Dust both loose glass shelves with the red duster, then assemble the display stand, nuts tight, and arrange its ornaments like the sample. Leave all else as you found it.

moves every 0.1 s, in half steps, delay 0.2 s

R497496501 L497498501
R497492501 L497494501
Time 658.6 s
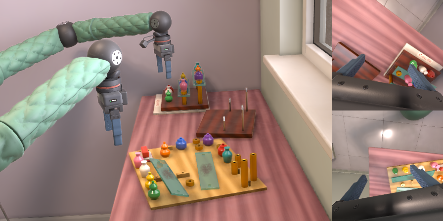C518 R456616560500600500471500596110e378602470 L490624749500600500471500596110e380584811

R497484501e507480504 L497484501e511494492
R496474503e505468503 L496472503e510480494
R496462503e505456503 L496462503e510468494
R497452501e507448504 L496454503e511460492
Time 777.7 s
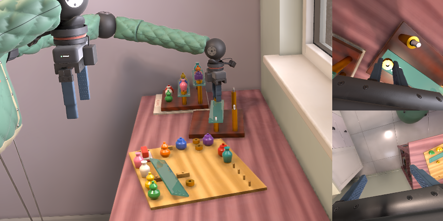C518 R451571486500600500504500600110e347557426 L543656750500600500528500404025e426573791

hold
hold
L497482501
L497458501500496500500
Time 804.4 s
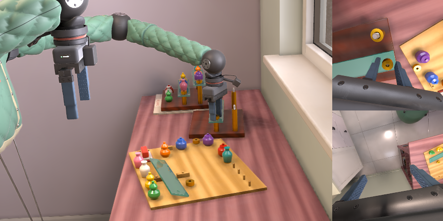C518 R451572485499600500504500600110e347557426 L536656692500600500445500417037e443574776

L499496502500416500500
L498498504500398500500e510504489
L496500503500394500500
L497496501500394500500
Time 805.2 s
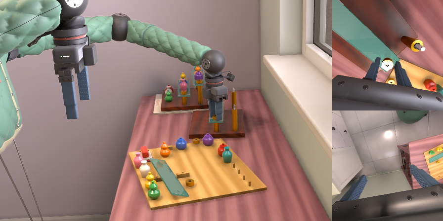C518 R451572486500600500504500600110e347558426 L536655693500600500558500418037e444574776

L499498502500392500500
L499498502500392500500e506508492
L497500501500396500500
L499498502500394500500e506508492
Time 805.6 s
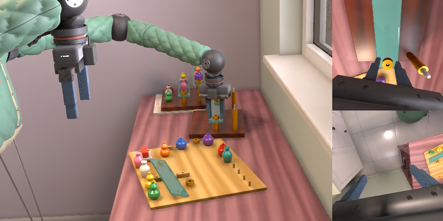C518 R451571486500600500504500600110e347557426 L536655693500600500599500483037e443575776

L499496502498394499500
L499496502498396499500e505504494
L496498503500394500500
L497496501500394500500
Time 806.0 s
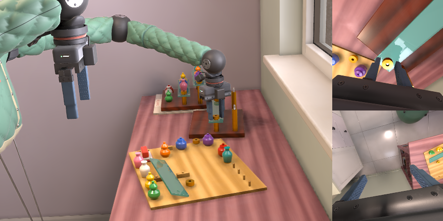C518 R451572486500600500504500600110e347557426 L536655693500600500582500558037e443576776

L497498501500392500500e506506492
L499498502500396500500
L499496502500394500500e506506492
L497498501498392499500
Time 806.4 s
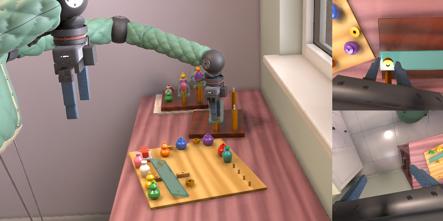C518 R451571486500600500504500600110e347557426 L536655693500600500517500598037e443577776

L496496503498392499500e505506494
L496498503499394502500
L499498502500396500500
L500498500500394500500e506508492
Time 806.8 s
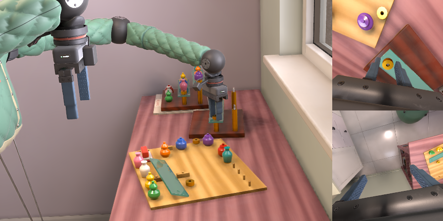C518 R451572486500600500504500600110e347557426 L536655693500600500442500582037e443578776

L499498502498394499500
L499496502498394499500e506508492
L496498503500402500500
L497498501500438500500
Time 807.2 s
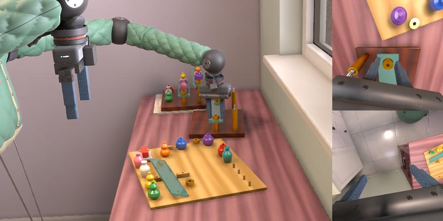C518 R451572486500600500504500600110e347557426 L536655693500600500401500516037e443579776

hold
L499496502
L499496502500500500500
hold
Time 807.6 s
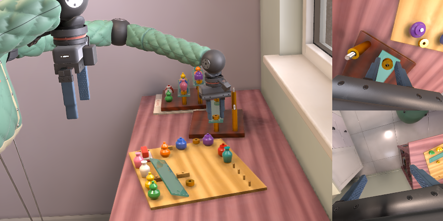C518 R451572486500600500504500600110e347557426 L536655693500600500402500479037e442580776

L499498502500500500471
hold
hold
hold
hold
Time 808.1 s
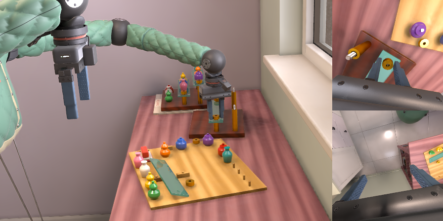C518 R451572486500600500504500600110e347557426 L536655693500600500402500479024e443580776

hold
L497496501500508500500
L497496501500546500500e509496491
L497496501500586500500
L499496502500604500500e509494491
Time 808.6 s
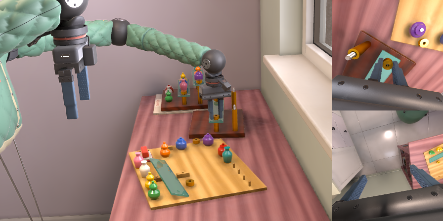C518 R451572486500600500504500600110e347557426 L536655693500600500401500486024e443579776

L499498502500606500500
L499498502500610500500
L499498502500610500500e510500489
L499498502500610500500
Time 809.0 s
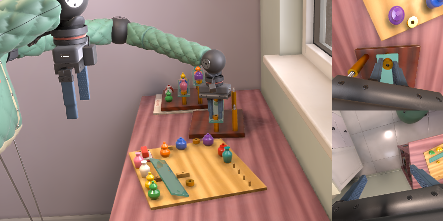C518 R451571486500600500504500600110e347557426 L536655693500600500418500557024e443578776

L499498502500610500500e510500489
L499498502500608500500
L499498502500610500500e509494491
L499498502500612500500
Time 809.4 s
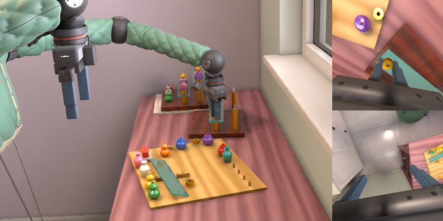C518 R451572486500600500504500600110e347557426 L536655693500600500495500600024e443577776

L499498502500610500500
L499498502500608500500e510500489
L500498500500608500500
L498498499500612500500
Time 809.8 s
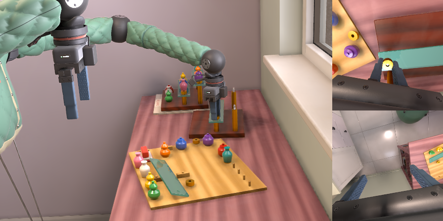C518 R451572486500600500504500600110e347557426 L536655693500600500561500579024e443576776

L498498499500608500500e510500489
L498498499500610500500
L497498501500610500500e510500489
L497498501500610500500
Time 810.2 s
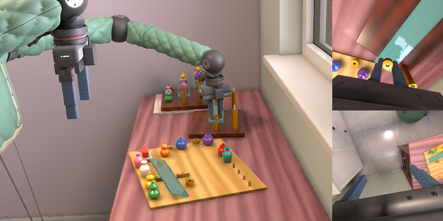C518 R451572486500600500504500600110e347557426 L536655693500600500599500510024e443575776

L497498501500606500500e510500489
L497498501500590500500
L497498501500578500500
L497498501500570500500e510502489
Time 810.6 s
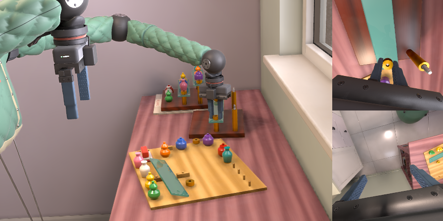C518 R451572486500600500504500600110e347557426 L536655693500600500578500437024e443574776

L497498501500568500500
L497498501500568500500
L497498501500570500500e510500489
L497498501500570500500
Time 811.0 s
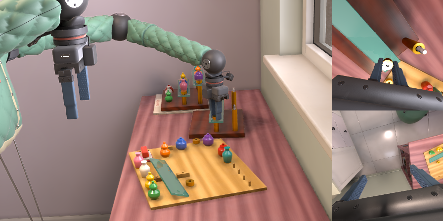C518 R451572486500600500504500600110e347557426 L536655693500600500537500407024e444574776

L497498501500566500500
L497498501500544500500
hold
L499496502498508499500
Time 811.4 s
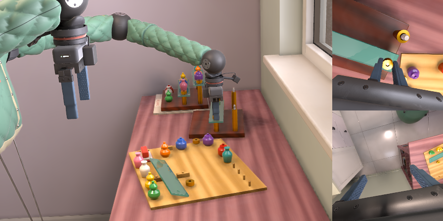C518 R451572486500600500504500600110e347557426 L536655693500600500492500400024e444574776

hold
hold
hold
hold
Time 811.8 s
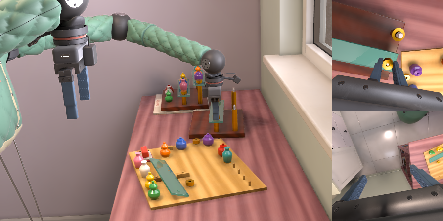C518 R451572486500600500504500600110e347557426 L536655693500600500489500401024e443574776

L497496501500504500515
hold
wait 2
L499498502
hold
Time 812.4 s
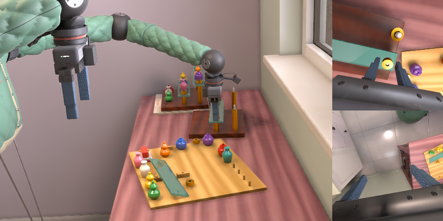C518 R451572486500600500504500600110e347557426 L536655692500600500488500401039e443574776

L499486502500498500500
L496460503500494500500
L494448495500486500500e508478493
L487456482500474500500
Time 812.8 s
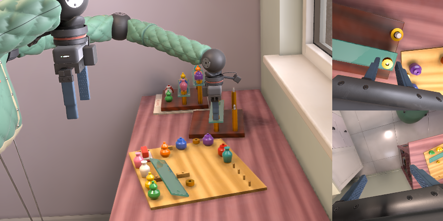C518 R451572486499600500504500600110e347557426 L536652693500600500489500401039e443573776

L478474468500466500503
L471492456501462503500
L466502444501462503505
L465504441502462501500
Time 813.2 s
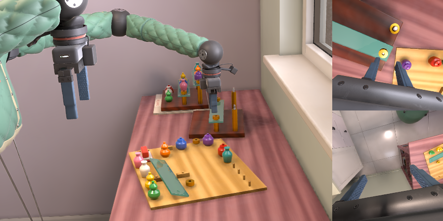C518 R451572486500600500504500600110e347557426 L532646686499600500512501401042e444570775

L463504445500464500500
L463504445500464500500e523506474
L463504445499462502503e524504472
L466502444499462502500e526508468
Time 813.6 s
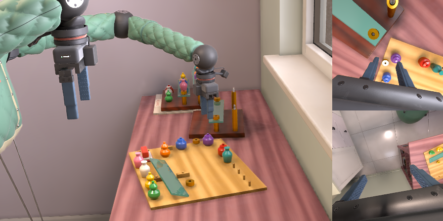C518 R451571486500600500504500600110e347557426 L524648672499600501542502409047e448571771

L464504443501462503500e526510468
L464506443502462501500e527512466
L464504443502464501503e527510465
L464502443500462500500e526512464
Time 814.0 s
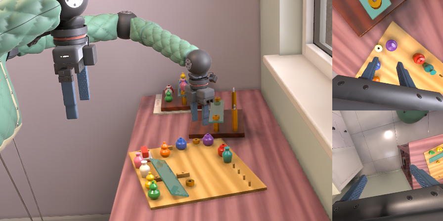C518 R451572486500600500504500600110e347557426 L517649659497600501566503425050e452572766

Re509492500 L464502443499462502500e527508465
L464504443499462502500e527512462
L463508445501462503500e527514462
L464500440500462500500e528514456
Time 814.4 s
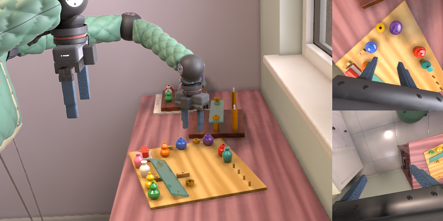C518 R450572486499600500504500600110e347558426 L510651648496600501582503443050e457574760

L464502443500462500504e526514459
L464502443499462502500
L464506443501462503506
L467502442502464501500
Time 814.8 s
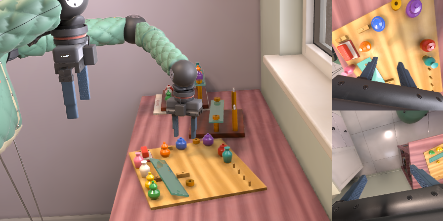C518 R451572486499600500504500600110e347558426 L503652635496600500595504469050e461575753

L464504443502464501507
L464504443500462500500
L466504444500462500509
L464504443499462502500e522512449
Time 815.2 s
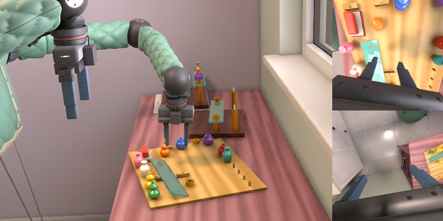C518 R451572486500600500504500600110e347558426 L495653621495600500600505499059e466578744

L465502446499464502500
L470502455500470500500
L476504467500478500500
L490498485
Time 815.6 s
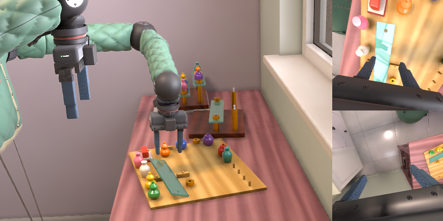C518 R451572486500600500504500600110e347557426 L489654611494600499597506522059e470580735

hold
hold
hold
hold
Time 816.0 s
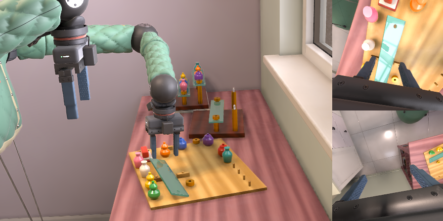C518 R451572486500600500504500600110e347557426 L488654609495600498596506526059e470581734

L497524501
L496550500
L495562502
L496554503e500530487
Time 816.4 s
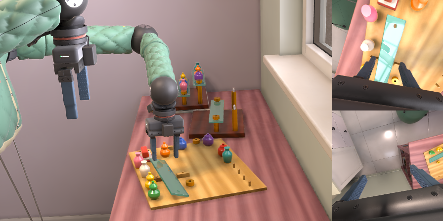C518 R451572485500600500504500600110e347557426 L488660609494600498596506526059e470584733

L496544503e501524485
L495528502
L496514503
L499502502
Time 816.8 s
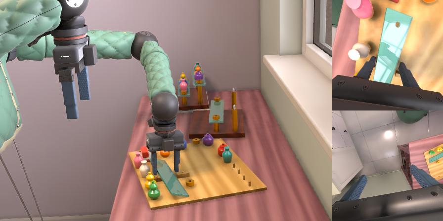C518 R451572486500600500504500600110e347557426 L487670609494600498596506526059e470589732

hold
L497498501
L497498501500500500486
hold
hold
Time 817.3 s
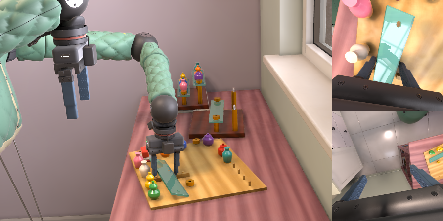C518 R451572486500600500504500600110e347557426 L487670609494600498596506526059e470589732

hold
L499492502
L499476502500500500492
L497456501
L497444501
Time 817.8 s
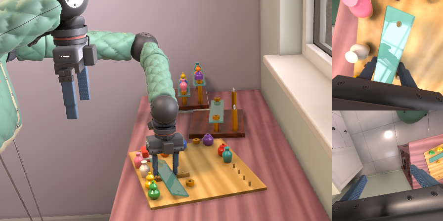C518 R451572486500600500504500600110e347557426 L487669609494600499596506526052e470589732

L498444504
L498462504
hold
hold
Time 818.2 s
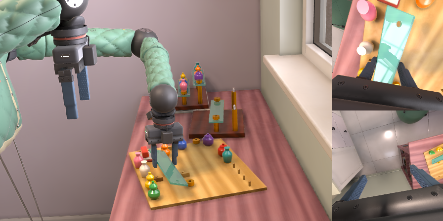C518 R451571486500600500504500600110e347557426 L487659609494600499596506526052e470584733

hold
L505476512499502497500e502484501
L515456528500504496500
L533456558499506493500
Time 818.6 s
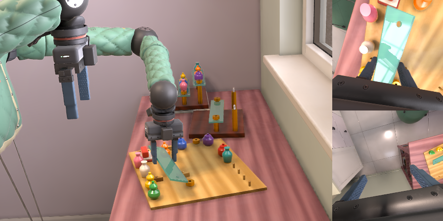C518 R451572486500600500504500600110e347557426 L487659609494600499596506526052e470583734

L546474585499508493500
L555482599499508493500e468484565
L555484597501508494500e469482558
L556482595502510492500e468484558
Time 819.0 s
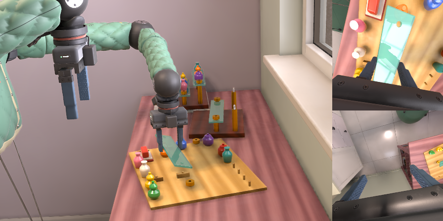C518 R451571486500600500504500600110e347557426 L495652623499600499598501521052e464577747

L556482595500510491500e466486557
L556482595500508491500e465486554
L555480597500506491500
L555478597500508491500
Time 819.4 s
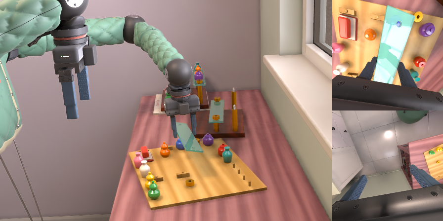C518 R451572485500600500504500600110e347558426 L509649646505600499599495513052e456573761

L555482597500508491500
L556482595502508492500e469492538
L556482599502508492500e472488533
L555482597500508491500e474490529
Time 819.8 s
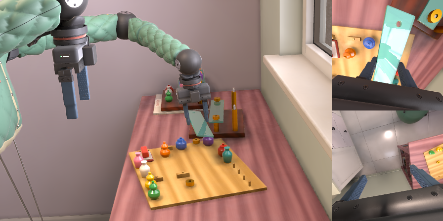C518 R451571486500600500504500600110e347557426 L520646664511599499599490508052e447571772

L557482598500508491500
L554480596499508493500
L556478599500508491500
L556480599500508491500
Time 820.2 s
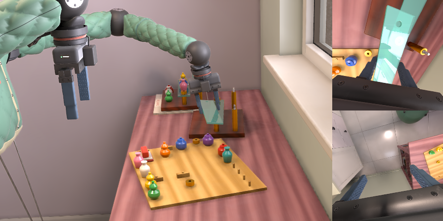C518 R451572486500600500504500600110e347558426 L533643684516599499599484501052e440569780

L555482597500508491500e486494513
L555482594500510491500
L555480597500510491500
L553482593502508492500
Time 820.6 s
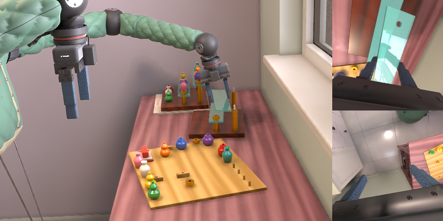C518 R451572486500600500504500600110e347558426 L545639705522598498598478495052e434568785

L551486588502506492500
L534508561500504496500e505504496
L514528530499502497500
L504522509
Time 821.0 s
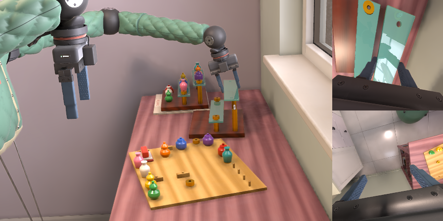C518 R451571486500600500504500600110e347558426 L557637724526596497596474489052e432569787

hold
hold
hold
hold
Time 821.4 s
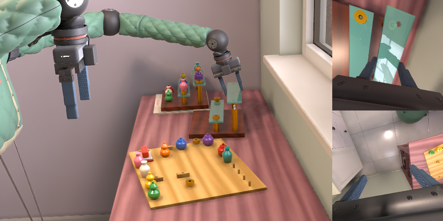C518 R451572486500600500504500600110e347558426 L558641726527596497596473488052e432570787

hold
L497504501
L497512501
L497514501
L499512502
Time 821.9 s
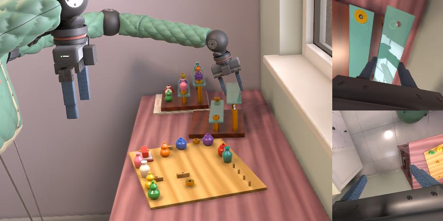C518 R451572486500600500504500600110e347558426 L558643726527596497596473489052e432571787

L499512502
L497512501
L497512501
L497512501
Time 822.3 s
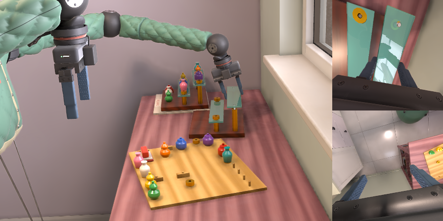C518 R451572486500600500504500600110e347558426 L558646726527596497596473488052e432572787

L497506501
L497500501
hold
hold
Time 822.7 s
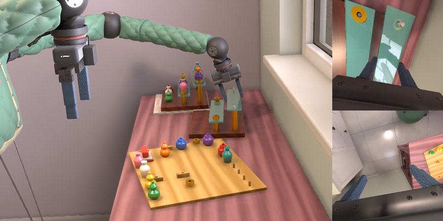C518 R451571486500600500504500600110e347558426 L558648726527596497596473488052e432573786

L499498502500500500525
hold
L497498501
hold
L497484501
L499458502
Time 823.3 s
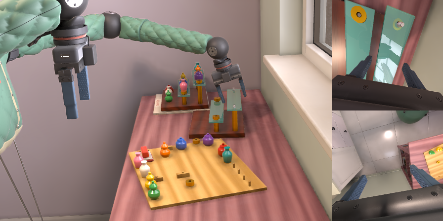C518 R451572486500600500504500600110e347558426 L558648726527596497596473488077e432573786

L496436498499494502497
L489434492498484504500e511474492
L476452476497474505500
L460484456496468507495
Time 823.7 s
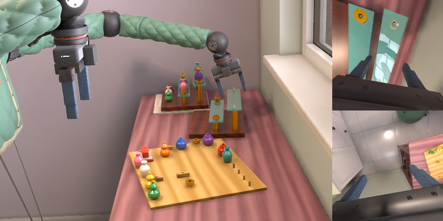C518 R451571486500600500504500600110e347558426 L558639725526596497596474492076e432569787

L450506440495466509490
L446514435497466510500
L445514433496464512496
L446512435495464509500e521504482
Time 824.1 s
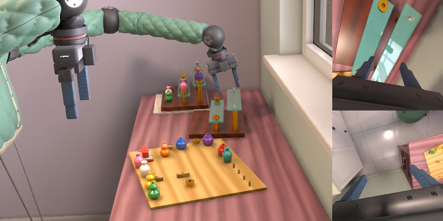C518 R451572486500600500504500600110e347558426 L549637715521598500597479515064e433568786

L444512435495466509495e521500482
L442512434495466509500
L444514435494464511495
L445514433494464511500
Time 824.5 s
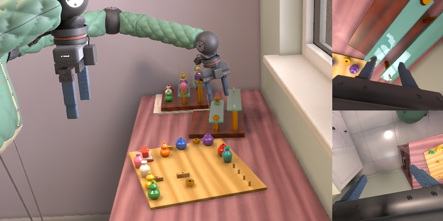C518 R451572486500600500504500600110e347558426 L538640701514599502590486540055e436568783

L447512434495466509496
L446512435495466509500
L446516435495464509495e529512470
L451522443495464509500e526512473
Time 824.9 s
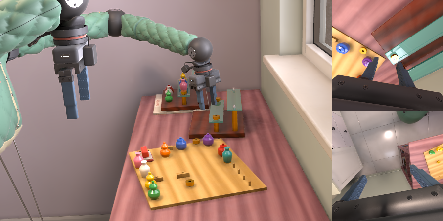C518 R451572486500600500504500600110e347558426 L526643686507600502577493563046e440571780

L461536455496472507500e522524475
L470558466497484505500e522530475
L480566478498492504500
L491556491
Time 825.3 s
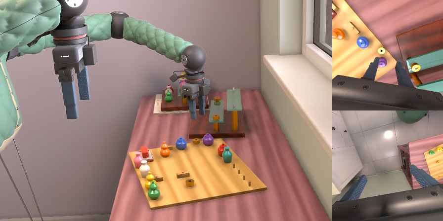C518 R451572486500600500504500600110e347557426 L517650674501600501561499579041e444575775

L496536500
L496516503
hold
hold
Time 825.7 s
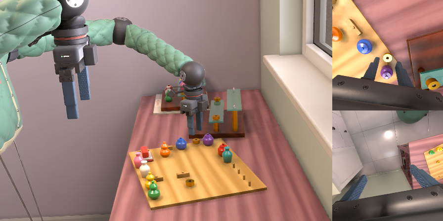C518 R451572486500600500504500600110e347558426 L515661672500600500559500581041e445579774

L499498502
L500506500
L500520500
L499530502
